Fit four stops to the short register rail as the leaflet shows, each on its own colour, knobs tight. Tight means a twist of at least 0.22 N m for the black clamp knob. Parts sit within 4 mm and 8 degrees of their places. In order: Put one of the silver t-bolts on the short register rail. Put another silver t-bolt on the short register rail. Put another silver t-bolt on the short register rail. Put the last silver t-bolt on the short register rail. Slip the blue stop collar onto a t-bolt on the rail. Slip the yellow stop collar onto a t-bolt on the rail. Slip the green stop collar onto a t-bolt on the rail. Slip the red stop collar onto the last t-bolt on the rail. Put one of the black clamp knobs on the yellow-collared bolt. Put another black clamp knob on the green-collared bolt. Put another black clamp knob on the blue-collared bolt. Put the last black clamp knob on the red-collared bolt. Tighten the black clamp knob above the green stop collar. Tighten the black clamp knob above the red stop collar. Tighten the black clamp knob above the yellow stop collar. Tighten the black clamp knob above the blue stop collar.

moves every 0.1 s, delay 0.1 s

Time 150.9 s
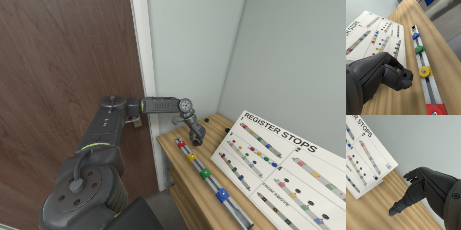C535 R622561242500600500571500570081t513490603i518589604m503590605r489590602l476588586e604537153 L531615348500600501423500564017t513482605i512443606m505463553r492466548l482466544e445561342

L497500490r500499499l500499499
hold
hold
L499500499499500500500
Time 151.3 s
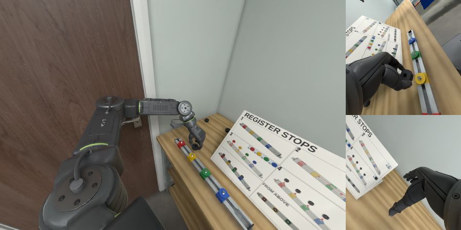C535 R622561243500600500571500570081t513490603i518589604m503590605r489590602l476588586e604537153 L530615345500600500424500565017t513482605i512443606m505463553r492465547l482465543e444561342

hold
hold
L500499499
hold
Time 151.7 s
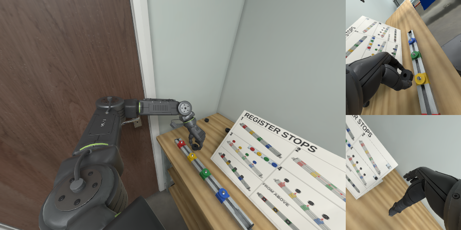C535 R622561242500600500571500570081t513490603i518589604m503590605r489590602l476588586e604537153 L530615345500600499424501565017t513482605i512443606m505463553r492465547l482465543e444561342

hold
L497504497
L495510496
L494513495
L495512495
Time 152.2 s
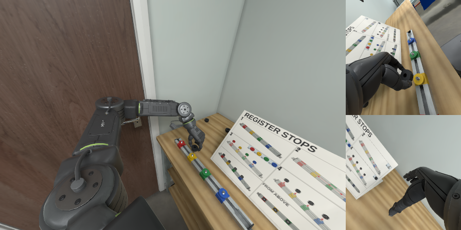C535 R622561242500600500571500570081t513490603i518589604m503590605r489590602l476588586e604537153 L529617344500600499424501565017t513482605i512443606m505463553r492465547l482465543e444561341

L496510496
L497509496
L498508497
L498508498
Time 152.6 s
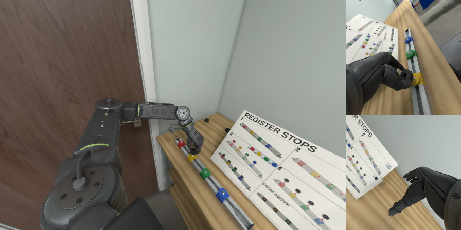C535 R622561242500600500571500570081t513490603i518589604m503590605r489590602l476588586e604537153 L528621343500600499424500565017t513482605i512443606m505463553r492465547l482465543e443563341

L499507499
L499507499
hold
hold
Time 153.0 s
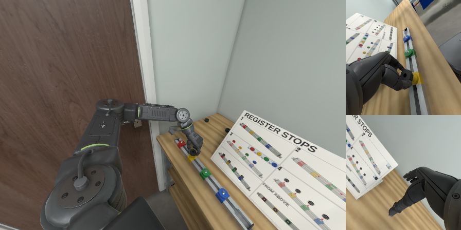C535 R622561242500600500571500570081t513490603i518589604m503590605r489590602l476588586e604537153 L528624343500600499424501565017t513482605i512443606m505463553r492465547l482465543e443563341

hold
hold
L499500499t500481495i503519494r499499500
L499501499500503500500t501477493i504522492
L499501499501517500500t501476493i504523492
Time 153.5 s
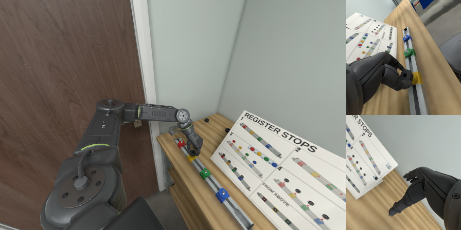C535 R622561242500600500571500570081t513490603i518589604m503590605r489590602l476588586e604537153 L528624343500600499424501565016t512481604i512443606m505463553r492464547l482465543e443564341

L500501499501533500500t502476493e526499508
L500500499500545500500
L500500498500548500500t502482495i503518494
L500500499499536500500t500494499i501506499e533496507
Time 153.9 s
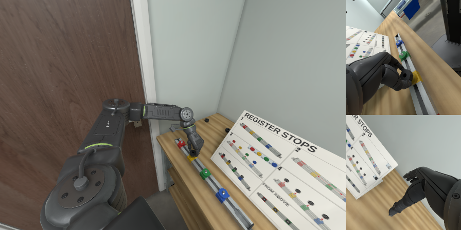C535 R622561243500600500571500570081t513490603i518589604m503590605r489590602l476588586e604537153 L528624343500600500453500588016t512481604i512443605m505463553r491464547l482465543e453564344

L499500499500521500500t499500500i500499500
L499500499t499501500i500498500
Lt499502500i500498500
Lt499502500i500498500
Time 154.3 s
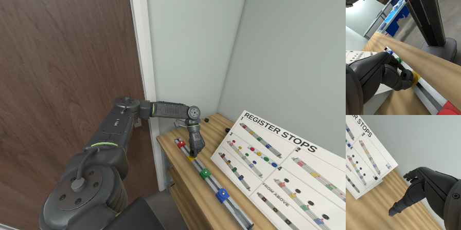C535 R622561242500600500571500570081t513490603i518589604m503590605r489590602l476588586e604537153 L528624342500600500476500597019t512483605i512441606m505463553r491464547l482465543e457562345

Lt499505500i500494500m500500501r500501501l500500501
Lt500507500i500492500m500501505r500501504l500501503
Lt500504500m500501506r500501503
Lt501502500m500501506r500501505l501502504
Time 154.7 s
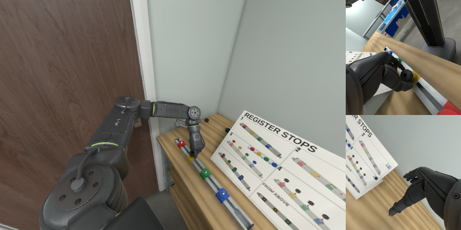C535 R622561242500600500571500570081t513490603i518589604m503590605r489590602l476588586e604537153 L528625342500600500476500597028t512489605i512434606m505463556r491465550l481466545e457562345

Lt501500500m500500504r500501504l500500503
L499497499500497500500m500500503r500501504
L499492499500493500500r500500502l500500501
L499484500500486500500l501500501
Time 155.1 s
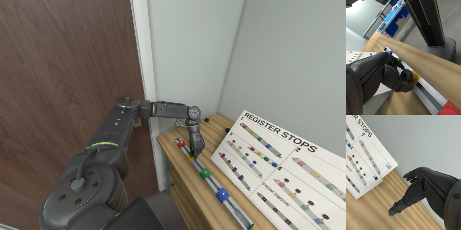C535 R622561242500600500571500570081t513490603i518589604m503590605r489590602l476588586e604537153 L528624342500600500475500597029t513489605i512432606m505464562r491466554l481466548e456562345

L499475501500478500500r500500501
L501468507500471500500t500501500i500499500
L504464519500468500500l500501501
L507464530499467500500e489487497
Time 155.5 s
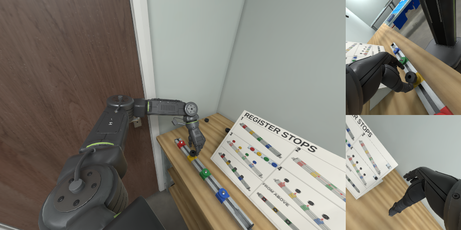C535 R622561242500600500571500570081t513490603i518589604m503590605r489590602l476588586e604537153 L528616344500600500451500587029t513490605i512432606m505464562r491466555l482466549e449559343

L510463539500467500500
L510464542500467500500
L510464543500467500500
L510463543500467500500
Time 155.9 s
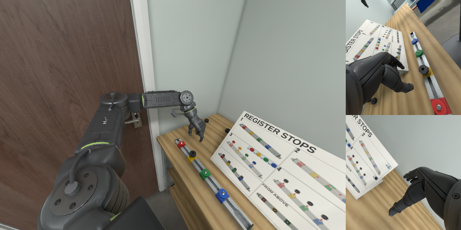C535 R622562242500600500571500570081t513490603i518589604m503590605r489590602l476588586e604538152 L532605357499600499421500562030t512490605i512432606m505464562r491466556l482467550e448556343

L510463543501467500500
L510463543501467500500
L510463543501467500500e512484501
L511463542501467500500e514481500
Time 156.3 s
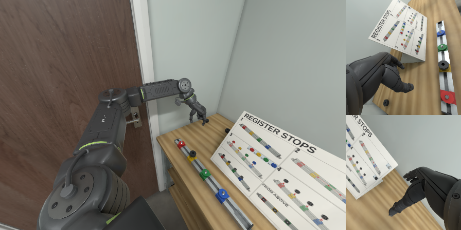C535 R622562242500600500571500570081t513490603i518589604m503590605r489590602l476588586e604538152 L535592371499600499404500527030t512490605i512432606m505464562r491466556l482467550e451552343

L511463543501467500500
L511463542501467500500
L510464541501468500500
L509468536502472500500
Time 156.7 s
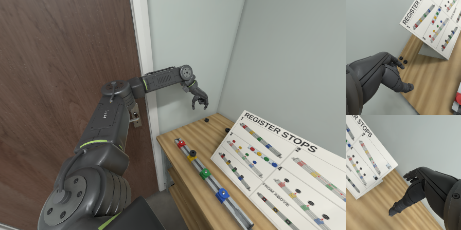C535 R622561242500600500571500570081t513490603i518589604m503590605r489590602l476588586e604537153 L539581384500600498400499494030t512490605i512432606m505464562r491466556l482467550e455546343

L507475528502478500500
L504484519502485500500
L502492510501492500500
hold
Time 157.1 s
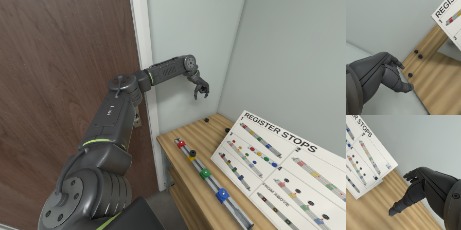C535 R622561242500600500571500570081t513490603i518589604m503590605r489590602l476588586e604537152 L541571396500600499406500465030t512490605i512431606m505464562r491466556l482467550e463541343

hold
L499499499
hold
hold
B500503493
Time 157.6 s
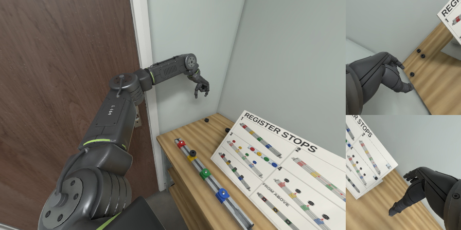C535 R622561242500600500571500570081t513490603i518589604m503590605r489590602l476588586e604537152 L542571396500600500407500463030t512490605i512432606m505464562r491466556l482467550e463541343

B500509481
B500517466
B500523454
B500528443
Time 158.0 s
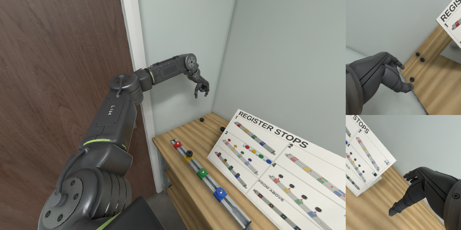C535 R622561243500600500571500570081t513490603i518589604m503590605r489590602l476588586e605537154 L541571396500600500407500464030t512490605i512432606m505464562r491466556l482467550e461541342

B501532434
B502535428
B502536426
B501535427
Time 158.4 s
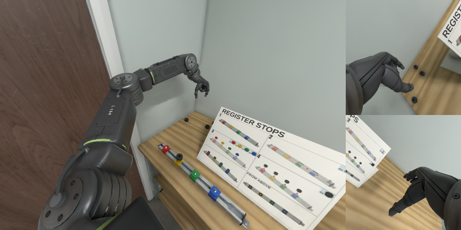C535 R622561243500600500571500570081t513490603i518589604m503590605r489590602l476588586e607537155 L542571396500600500407500464030t512490605i512432606m505464562r491466556l482467550e461541341

B501533432
B501530439
B501525448
B500519460
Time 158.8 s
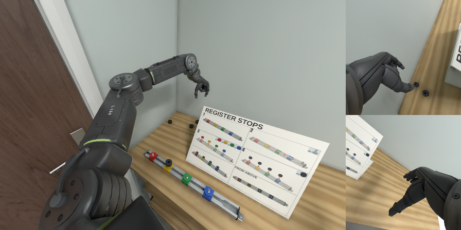C535 R622561242500600500571500570081t513490603i518589604m503590605r489590602l476588586e606537154 L542571396500600500407500464030t512490605i512431606m505464562r491466556l482467550e462541341

B500512474
B500505488
hold
hold
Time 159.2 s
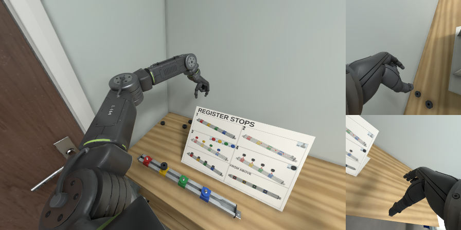C535 R622561242500600500571500570081t513490603i518589604m503590605r489590602l476588586e604537152 L542571396500600500407500464030t512490605i512431606m505464562r491466556l482467550e463541343

hold
hold
hold
L495508501
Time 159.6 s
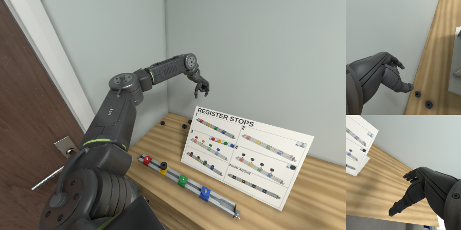C535 R622561242500600500571500570081t513490603i518589604m503590605r489590602l476588586e604537152 L542571396500600500407500464030t512490605i512431606m505464562r491466556l482467550e463541343

L491519503
L484537508500499500500
L478552512
L473563515500498500500
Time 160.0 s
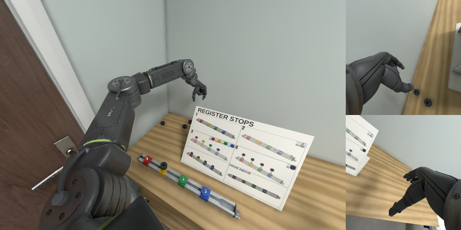C535 R622561242500600500571500570081t513490603i518589604m503590605r489590602l476588586e604537153 L537581399500600500407500463030t512490605i512431606m505464562r491466556l482467550e459546344

L471567515e484527501
L471569515500498500500e487526500
L472569514e492525500
L476567512e497525500
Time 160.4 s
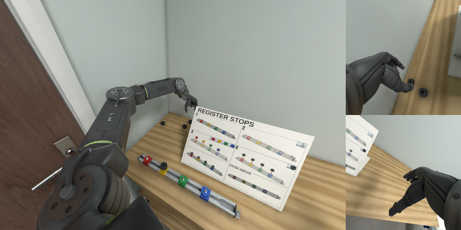C535 R622561242500600500571500570081t513490603i518589604m503590605r489590602l476588586e604537152 L528605404500600499408500461030t512490605i512431606m505464562r491466556l482467550e454555344

L482562508501499500500
L489549505
L494534502
L498519500
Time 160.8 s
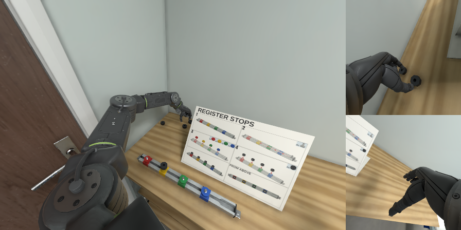C535 R622561242500600500571500570081t513490603i518589604m503590605r489590602l476588586e604537152 L523623407500600500408500460030t512490605i512431606m505464562r491466556l482467550e455562344

L499510499
hold
hold
hold
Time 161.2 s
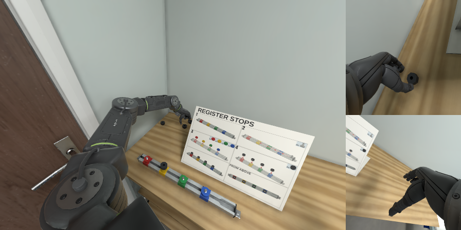C535 R622561242500600500571500570081t513490603i518589604m503590605r489590602l476588586e604537152 L523626407500600500408500460030t512490605i512431606m505464562r491466556l482467550e455563344

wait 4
L499507499
L499515499
L499520499
L500520499t500497500i500503500
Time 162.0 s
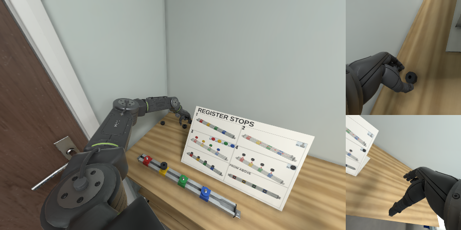C535 R622561242500600500571500570081t513490603i518589604m503590605r489590602l476588586e604537153 L523629407500600500408500460030t512490605i512431606m505464562r491466556l482467550e455564344

L500514499t500495500i500505500
L500509499500501500500
Lt500495500i500506500
Lt500496500i500506500
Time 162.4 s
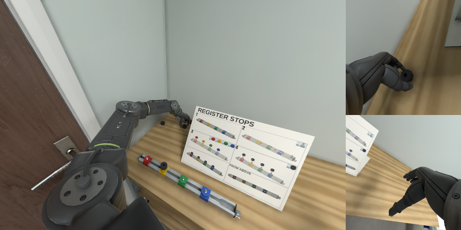C535 R622561242500600500571500570081t513490603i518589604m503590605r489590602l476588586e604537152 L523634407500600500408500461023t513485605i513437606m505464562r491466556l482467550e457568344

Lt500496500i500506500
Lt500495500i500507500
Lt500495500i500507500
Lt500496499i500505499
Lt501492498i502509497m500500499r500500498l501500499
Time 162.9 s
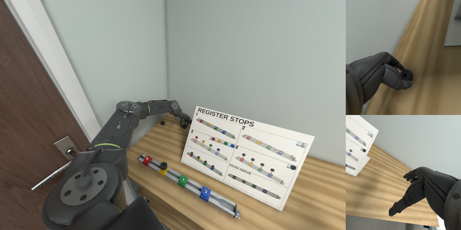C535 R622561242500600500571500570081t513490603i518589604m503590605r489590602l476588586e604537152 L523634407500600500408500461017t513483605i512442606m505464562r491466556l482467550e457568344

Lt501487497i502513496m500500497l501500498
L499494499500501500500r500500497
L499485499500503500500t501486497m500500497l501500498
L500469499500506500500m500500497r500500498l501500498
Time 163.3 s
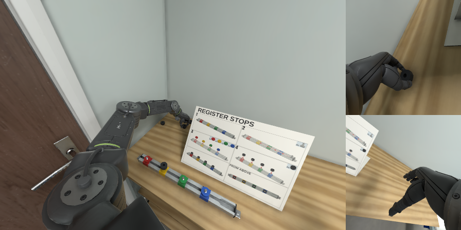C535 R622561242500600500571500570081t513490603i518589604m503590605r489590602l476588586e604537152 L523633407500600500408500462016t513482605i513443605m505464559r492467553l482467548e457567344

L500451498500510500500r500500498e498481501
L501436497500512500500m500500497r500500498l500500498e498475501
L501427496500511500500e500471501
L502423494500510500500m500500497r500500498l500500498
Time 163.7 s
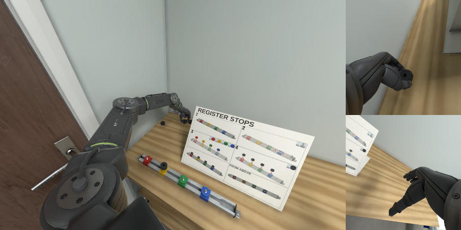C535 R622561242500600500571500570081t513490603i518589604m503590605r489590602l476588586e604537152 L523617406500600500404500472016t513482604i512443605m505464556r492467551l483467546e456560344

L503422493500508500500
L504422491500507500500
L506422488499507500500m500499499r500499498l500499499
L508424484499508500500
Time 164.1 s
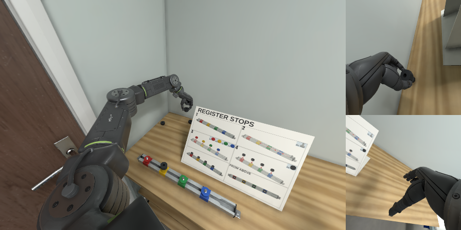C535 R622561242500600500571500570081t513490603i518589604m503590605r489590602l476588586e604537152 L524594405500600500402500480016t513482604i512443605m505464554r492467549l482467544e456553344

L510426479500509500500e513471497
L513430472500511500500e513466495
L516434465500512500500e511462492
L518443457500515500500e509460490
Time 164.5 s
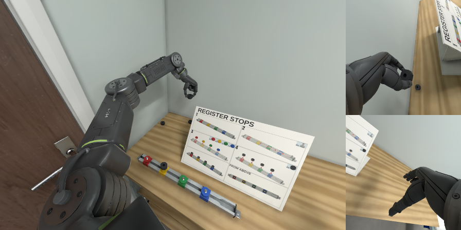C535 R622561242500600500571500570081t513490603i518589604m503590605r489590602l476588586e604537152 L528567397500600500400500492017t513482604i512443605m505463553r492466548l482466544e460540342

L520453450500518500500e506464489
L521468444500520500500e501474491
L521482440499522500500e498486494
L519497437499524500500e496496498
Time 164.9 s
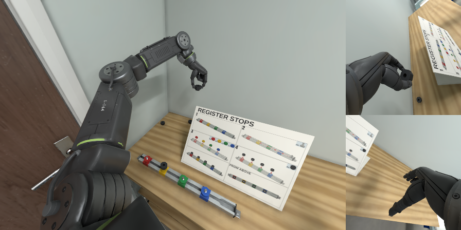C535 R622561242500600500571500570081t513490603i518589604m503590605r489590602l476588586e604537153 L534552383500600501400500510017t513482604i512443605m505463553r492466548l482466544e460531340

L516509437499526500500e495503501
L512519439499527500500e494508502
L508527441499527500500e495511504
L504533444499527500500e495514504
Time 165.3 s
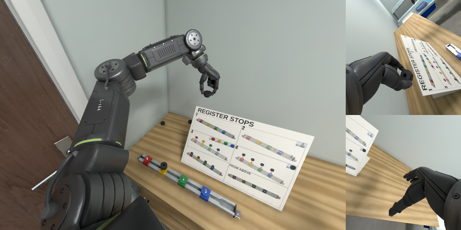C535 R622561242500600500571500570081t513490603i518589604m503590605r489590602l476588586e604537153 L541554360500600501409499541017t513482604i512443605m505463553r492466548l482466544e458532340

L501537447499528500500e497516505
L497541450499528499500e497516505
L493544453499529499500
L489545456499529500500
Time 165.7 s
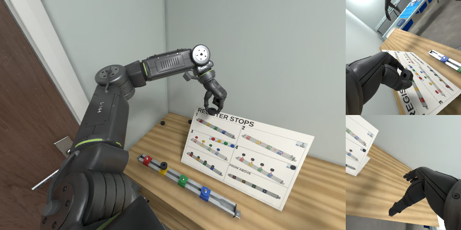C535 R622561242500600500571500570081t513490603i518589604m503590605r489590602l476588586e604537153 L541567343500600501427499568017t513482604i512443605m505463553r492466548l482466544e456536341

L486546459499530500500
L483547462499530500500
L480547465499530500500e500517504
L476547468499530500500e499515503
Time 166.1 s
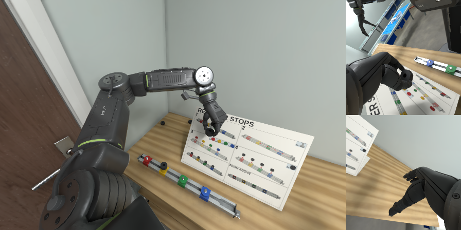C535 R622561242500600500571500570081t513490603i518589604m503590605r489590602l476588586e604537153 L537582329500600501454499589017t513482604i512443605m505463553r492466548l482466544e456543343

L473547471499531500500
L471546474499531500500
L469545476499531500500e501510502
L468543478500530500500e502505501
